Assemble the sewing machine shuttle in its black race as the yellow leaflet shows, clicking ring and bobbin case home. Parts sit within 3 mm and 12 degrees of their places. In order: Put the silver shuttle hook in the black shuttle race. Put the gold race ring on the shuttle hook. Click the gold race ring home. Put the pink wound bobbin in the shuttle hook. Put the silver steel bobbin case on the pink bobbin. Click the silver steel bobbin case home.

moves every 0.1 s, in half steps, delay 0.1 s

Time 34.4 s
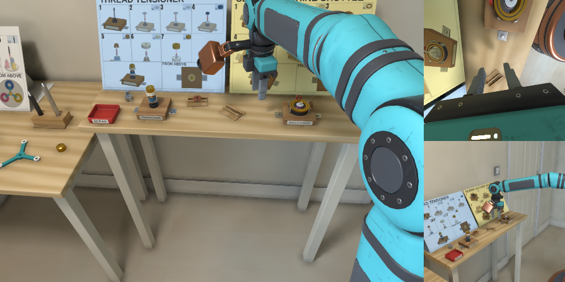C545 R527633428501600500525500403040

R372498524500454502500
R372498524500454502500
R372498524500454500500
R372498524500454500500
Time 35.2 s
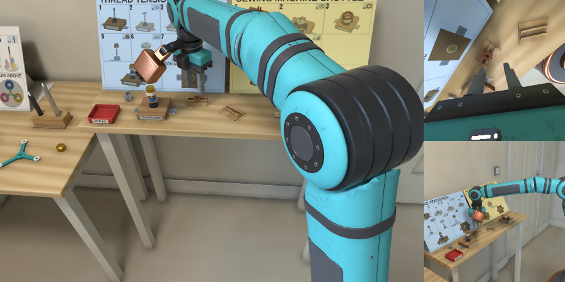C545 R478634438501600500576499435040

R375496526500454502500
R374496524500454502500
R374498524500454502500
R374498524500454500500
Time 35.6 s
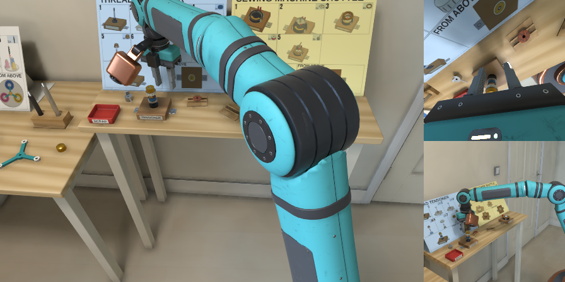C545 R458634442501600500590499456040

R376498523500456500500
R390506520500460500500
R412518517500468502500
R439526510500478502500
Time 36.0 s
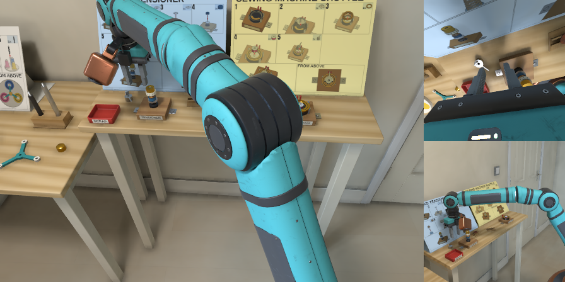C545 R435634447501600500598499483040

R466530506500486502500
R486522501
hold
hold
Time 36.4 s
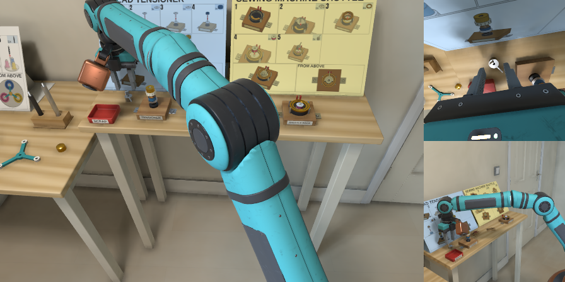C545 R424639449500600500600500497040

R501498498
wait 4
R501502498
R501510498
R501524498
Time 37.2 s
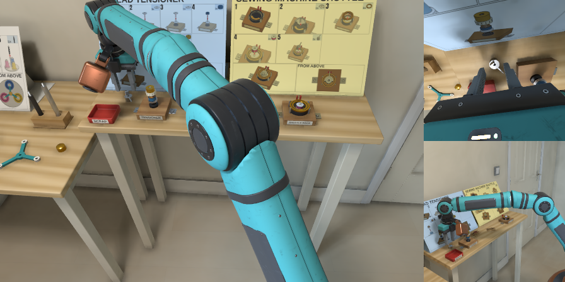C545 R424640449500600500600500497040

R501536498
R501536498
R501524498
R501510498500500500460
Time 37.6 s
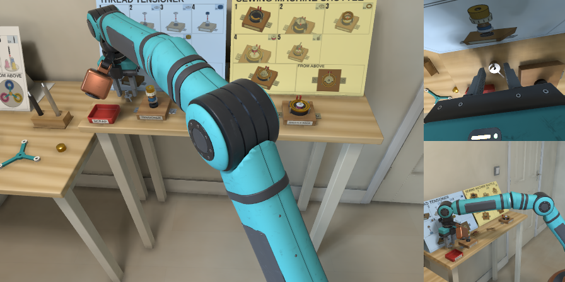C545 R424646449500600500600500497040

R502500500
hold
hold
R501496498
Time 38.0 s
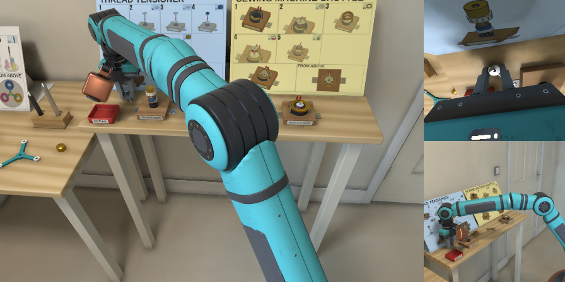C545 R424648449500600500600500497024

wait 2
R501484498
R503466497500502500500
R514438497500510500500
R527414494500522500500
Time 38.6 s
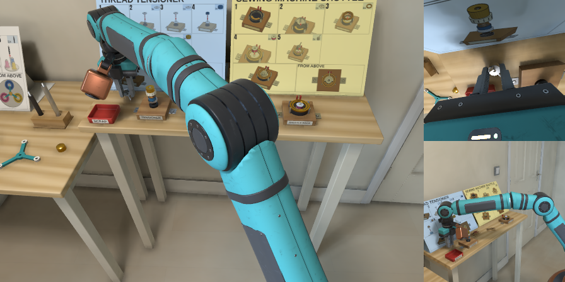C545 R424644449500600500600500496024

R555400489500542500500
R580400481500562500500
R606418477502582500500
R621444473502594500500
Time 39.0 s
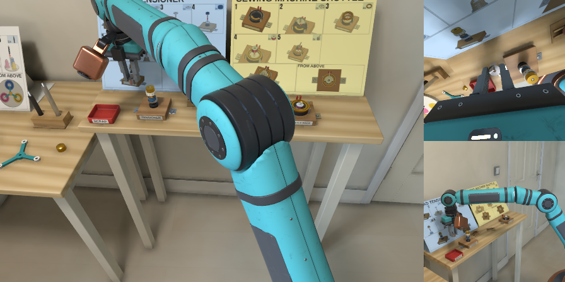C545 R434628447500600499595499468024

R627472472500602500500
R631488473500604500500
R631494473500604500500
R631496471502604500500
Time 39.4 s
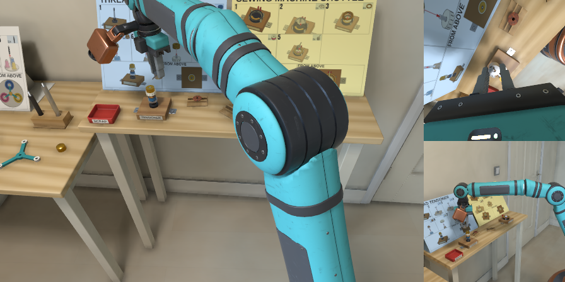C545 R456624442500600499558499418024

R631496471502604500500
R631496471500604500500
R631496473500604500500
R631496471500606500500
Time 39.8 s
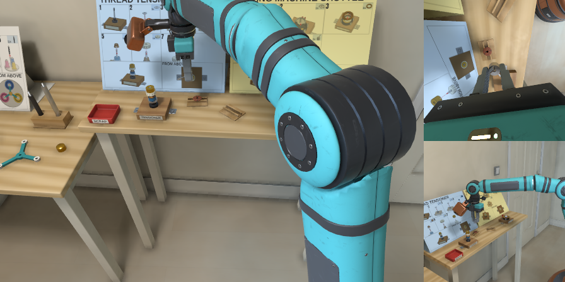C545 R479623438500600499496499400024

R631496471501606498500
R629496471501604498500
R629496473501604498500
R629498473500604500500
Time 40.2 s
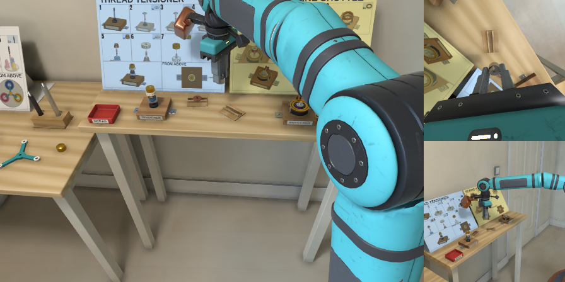C545 R502623433500600500436499423024

R631498471500604500500
R631496471500604498500
R631496471500604498500
R629498473500604498500
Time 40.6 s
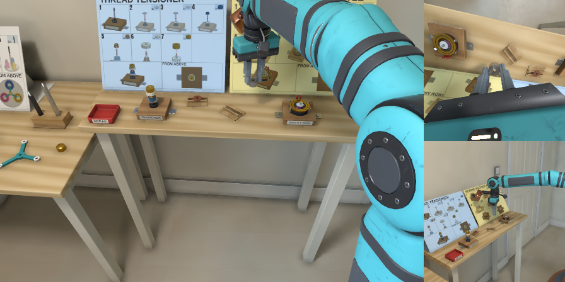C545 R525623428499600500403499478024

R627508474500602498500
R622520475501596496500
R604542477499582496500
R580556483500564498500
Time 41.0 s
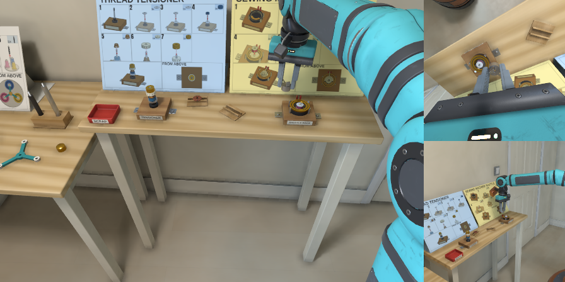C545 R547626423499600500408499539024

R551556490500540498500
R525542494500520498500
R509522496500508498500
R501508498
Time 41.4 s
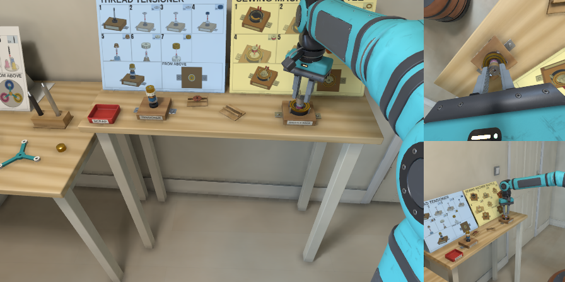C545 R556635421500600500420500559024

hold
hold
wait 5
R500500498502498500500
R500502498
